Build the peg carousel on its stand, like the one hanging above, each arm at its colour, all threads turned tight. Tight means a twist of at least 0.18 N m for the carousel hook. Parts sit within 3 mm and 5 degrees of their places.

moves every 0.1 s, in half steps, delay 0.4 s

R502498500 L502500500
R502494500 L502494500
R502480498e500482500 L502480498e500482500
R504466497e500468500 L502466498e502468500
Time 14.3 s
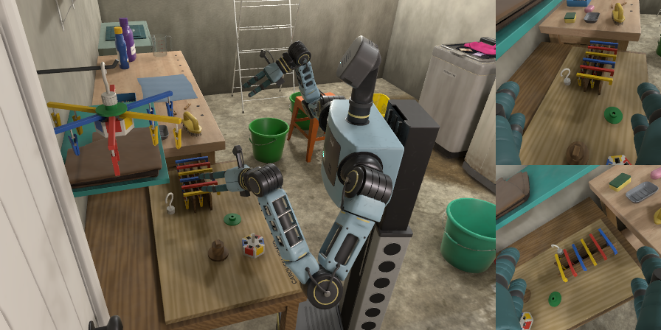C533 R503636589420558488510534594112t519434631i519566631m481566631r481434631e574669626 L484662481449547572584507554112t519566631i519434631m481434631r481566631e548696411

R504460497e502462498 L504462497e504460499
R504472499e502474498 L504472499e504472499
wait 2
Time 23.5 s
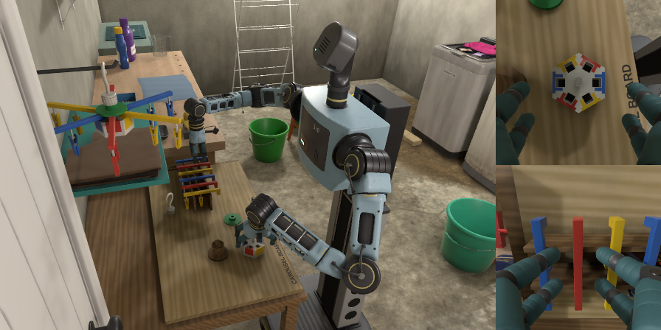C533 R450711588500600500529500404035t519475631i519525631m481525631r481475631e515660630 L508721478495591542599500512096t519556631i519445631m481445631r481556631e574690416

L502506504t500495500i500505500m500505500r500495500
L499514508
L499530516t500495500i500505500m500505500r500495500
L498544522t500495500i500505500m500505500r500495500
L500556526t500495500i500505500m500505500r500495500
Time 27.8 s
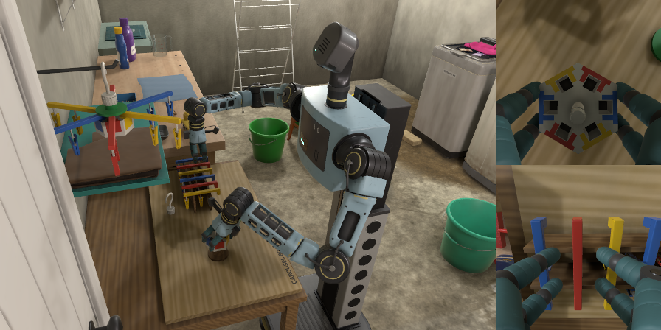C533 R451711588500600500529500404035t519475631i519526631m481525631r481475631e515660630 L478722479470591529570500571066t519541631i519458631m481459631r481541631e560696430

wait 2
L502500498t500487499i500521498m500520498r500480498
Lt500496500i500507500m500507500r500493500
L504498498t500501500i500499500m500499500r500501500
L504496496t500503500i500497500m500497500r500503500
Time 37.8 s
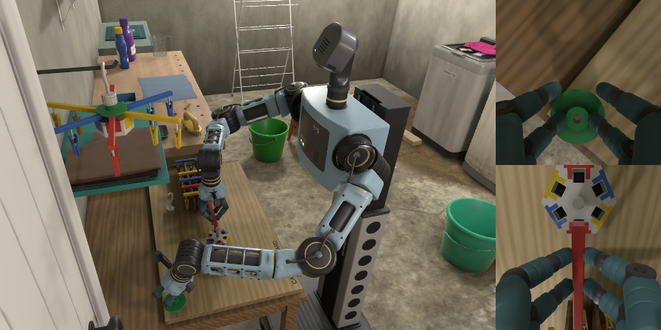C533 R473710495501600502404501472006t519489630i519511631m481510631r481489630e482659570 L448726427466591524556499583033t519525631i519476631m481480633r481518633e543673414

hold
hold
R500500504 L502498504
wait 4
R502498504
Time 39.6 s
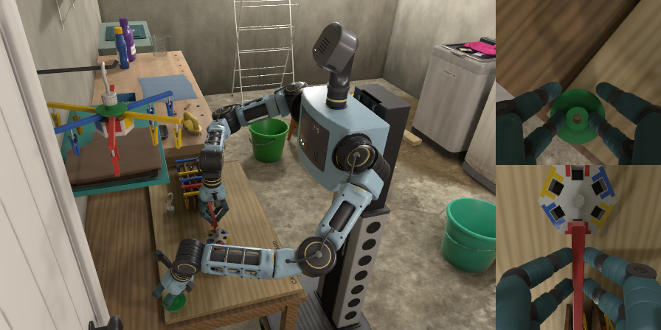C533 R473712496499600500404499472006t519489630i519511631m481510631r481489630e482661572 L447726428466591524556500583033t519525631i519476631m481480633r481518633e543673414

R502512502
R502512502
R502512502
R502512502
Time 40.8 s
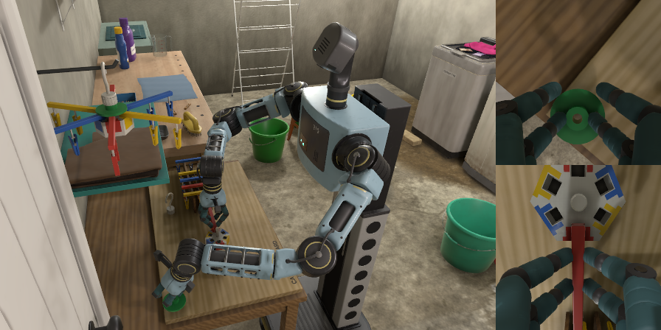C533 R473718496499600500404499472006t519489630i519511630m481510631r481489630e483663572 L447726428466591524556500583033t519525631i519476631m481480633r481518633e543673414

Rt500498500i500502500m500502500r500498500
R500494502t500496500i500504500m500504500r500496500
R500484506500496500500t500490501i500511500m500511500r500490500
R499470516500488500500t500487501i500513500m500513500r500488500
R493446542500468500500t500491500i500510500m500510500r500491500
R487426571500446500500t500496500i500505500
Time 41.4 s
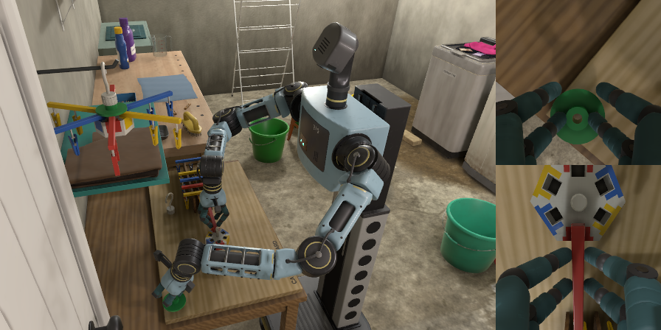C533 R473717496499600500404499472010t519487630i519513631m481513631r481486631e483663572 L447726428466591524556500583033t519525631i519476631m481480633r481518633e543673414

R478418607500420500500
R474426632500400498500e507450621
R471448648502386498500e522454632
R469472654502380498500e538460635
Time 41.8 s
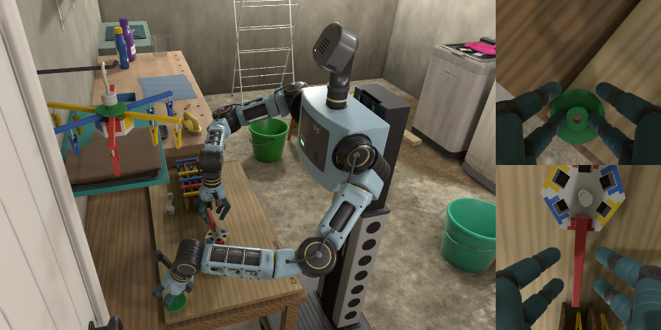C533 R472712499498600500407498462034t519475631i519525631m481525631r481476631e482661574 L447726428466591524556500583033t519525631i519476631m481480633r481518633e543673414

R470494656502378498500
R471512652502382498500
R474536638502394500500
R477556617504410500500
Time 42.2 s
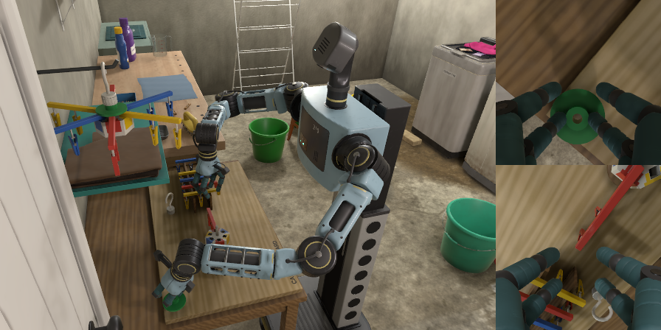C533 R468700520499600499443498418035t519474631i519525631m481526631r481475631e483653593 L447726428466591524556500583033t519525631i519476631m481480633r481518633e543673414

R486558583504436500500
R492546550502460500500
R496526524
hold
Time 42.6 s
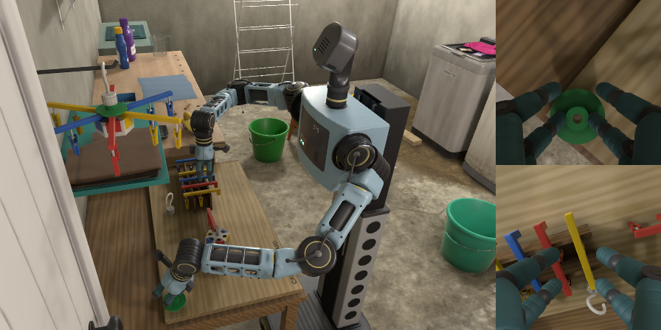C533 R462703545500600498505498400035t519474631i519525631m481526631r481475631e493649614 L448726428466591524556500583033t519525631i519476631m481480633r481518633e543673414

R502502502
hold
hold
hold
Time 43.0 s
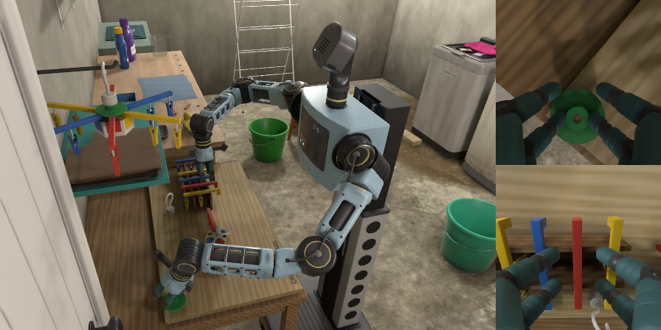C533 R461711554500600499528499404035t519474631i519525631m481526631r481475631e498650620 L447726428466591524556500583033t519525631i519476631m481480633r481518633e543673414

hold
R502498498
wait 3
R502506500502500500500t500505500i500495500m500495500r500504500
R502516498
R502532498t500505500i500495500m500495500r500504500
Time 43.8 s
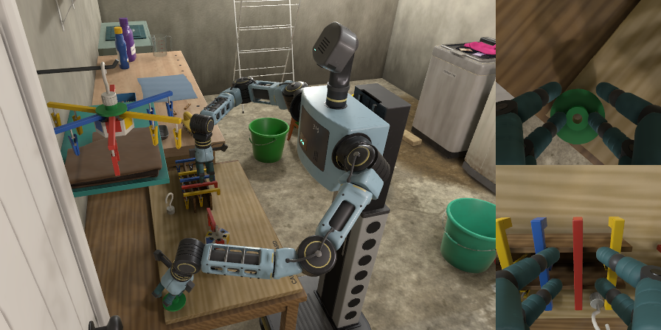C533 R461711553500600499528499404035t519474631i519525631m481526631r481475631e499650620 L447726428466591524556500583033t519525631i519476631m481480633r481518633e543673414

R502544500t500505500i500495500m500495500r500504500
R502542502t500504500i500495500m500495500r500504500
R502532500t500505500i500495500m500495500r500504500
R502518500t500505500i500495500m500495500r500504500
Rt500505500i500495500m500495500r500504500
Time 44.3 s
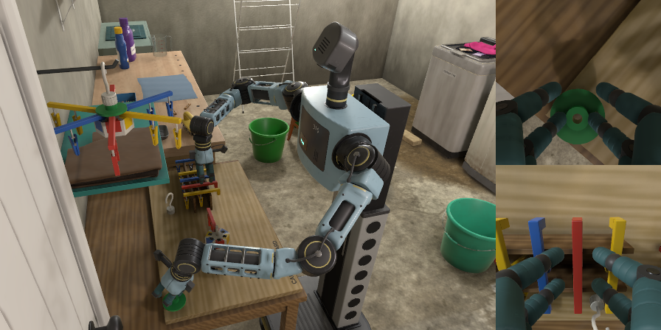C533 R461713553500600500528500404026t519479631i519521631m481521631r481478631e498651620 L447726428466591524556500583033t519525631i519476631m481480633r481518633e543673414

R502502500t500505500i500495500m500495500r500504500
Rt500505500i500495500m500495500r500504500
Rt500499500i500500499m500495500r500504500
Rt500501499i500498499m500499499r500500501
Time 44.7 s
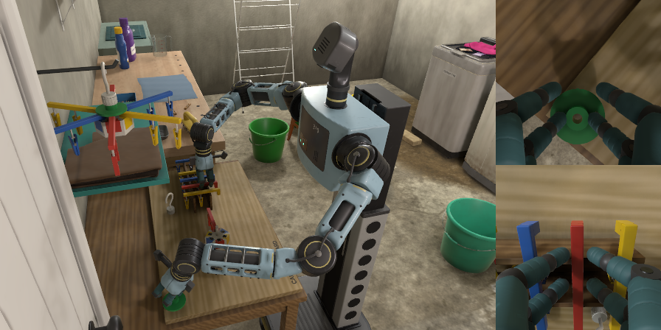C533 R461719553500600500528500404015t519485631i519516631m481516631r481482631e498653619 L447726428466591524556500583033t519525631i519476631m481480633r481518633e543673414

R502492500t500510496i500485494m500488494r500512495
R502480500t500518492i500475487m500477487r500523488
R502456498t500521489i500469482m500471482r500530482
R502426498500498502500
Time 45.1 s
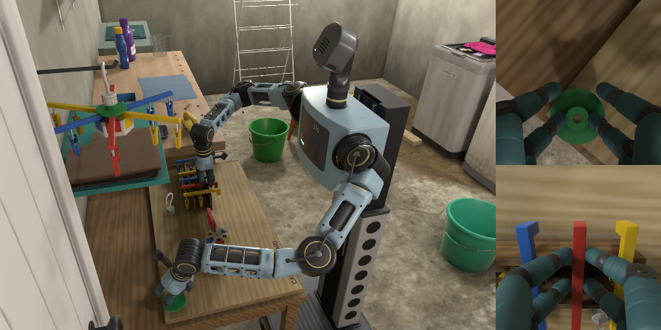C533 R461720553500600500528500404009t519488632i519513632m481512632r481486631e498653619 L447726428466591524556500583033t519525631i519476631m481480633r481518633e543673414

R507398482500492502500i500469482
R511378461500480502500e474466478
R522376423500460502500
R528382388500442502500
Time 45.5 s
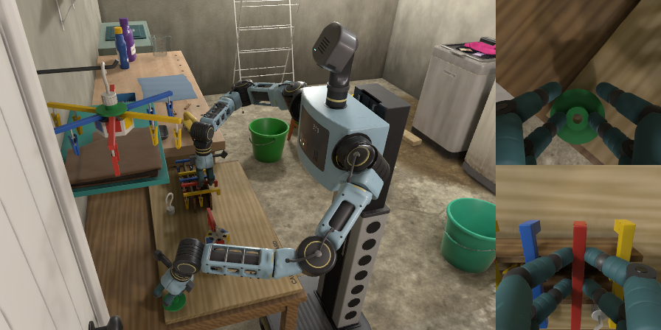C533 R461717553500600500528500404006t519490630i519512631m481510630r481488630e498652619 L447726428466591524556500583033t519525631i519476631m481480633r481518633e543673414

R537406358498426504500
R540434342498418504500
R542464337496416504500
R544482335496416504500e452496362
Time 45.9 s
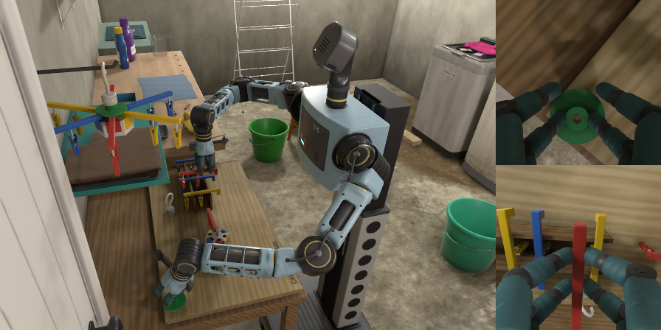C533 R462699548499600500538500407006t519490630i519512631m481510630r481488630e495647617 L447726428466591524556500583033t519525631i519476631m481480633r481518633e543673414

R544494337494416502500e465492355
R544498337494414502500
R542500337492414501500
R542500337492414501500
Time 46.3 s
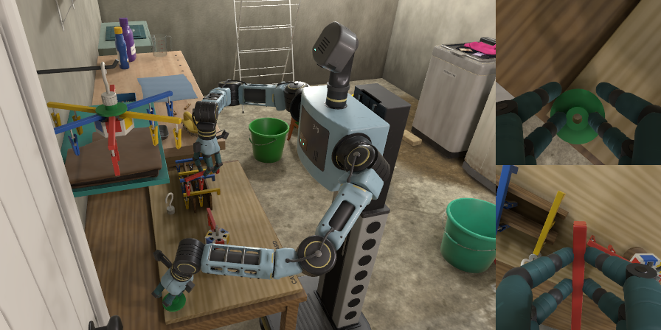C533 R468686523497600498574501433006t519490630i519512631m481510630r481488630e483645598 L447726428466591524556500583033t519525631i519476631m481480633r481518633e543673414

R540504344492420501500
R536512360492426501500
R530534390492442501500
R519562427494462502500
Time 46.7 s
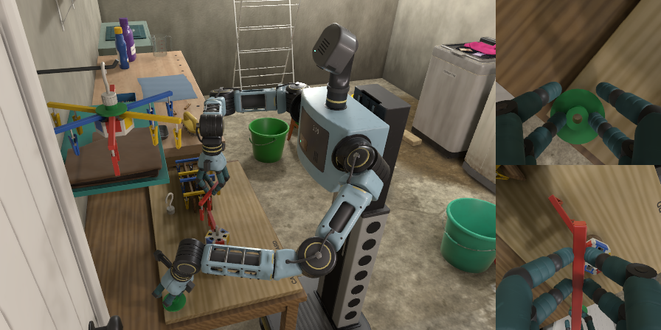C533 R475685495499600495597500476006t519490630i519512631m481510630r481488630e479644573 L447726428466591524556500583033t519525631i519476631m481480633r481518633e543674414

R511588463496480502500e516532471
R503606486
R500602498 L502498504
R500582504
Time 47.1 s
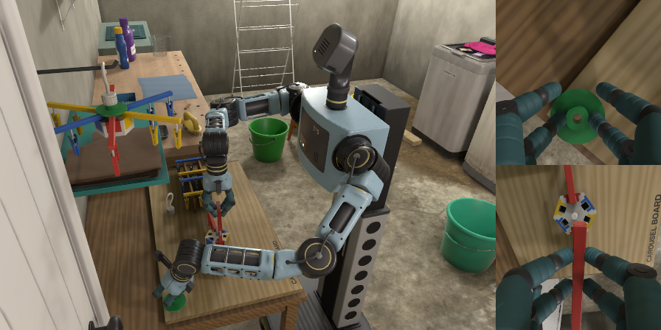C533 R481688469502600492597499523006t519490630i519512631m481510630r481488630e483645548 L448726428466591524556500583033t519525631i519476631m481480633r481518633e543674414

R500550504498500500500
R502524504
hold
hold
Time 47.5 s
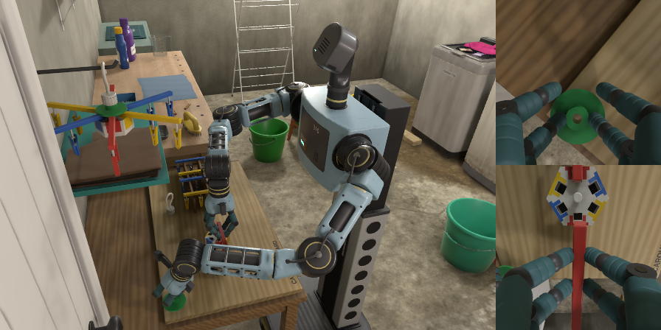C533 R482703465503600491596500528006t519490630i519512631m481510630r481488630e485650547 L447726428466591524556500583033t519525631i519476631m481480633r481518633e543673414

hold
hold
hold
R500498504
